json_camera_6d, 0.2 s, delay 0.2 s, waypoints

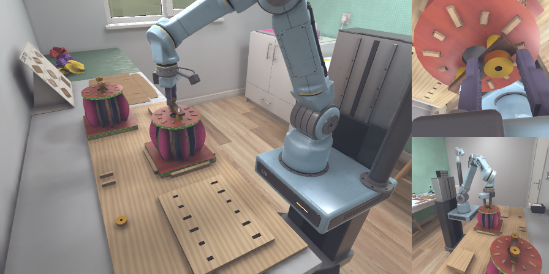R -115 -116 805, 0 85 52, 21 -51 83, 35. Base. Camera 540, 0 -85 -53
{"arm": {"position": [-0.115, -0.116, 0.805], "rotation": [-0.978, -0.107, 0.180, 0.210, -0.514, 0.832], "gripper": 0.035}, "base": [0.000, 0.000, 0.000]}

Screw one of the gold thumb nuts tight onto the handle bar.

{"arm": {"position": [-0.101, -0.118, 0.808], "rotation": [-0.778, 0.335, -0.531, -0.628, -0.407, 0.664], "gripper": 0.035}, "base": [0.000, 0.000, 0.000]}
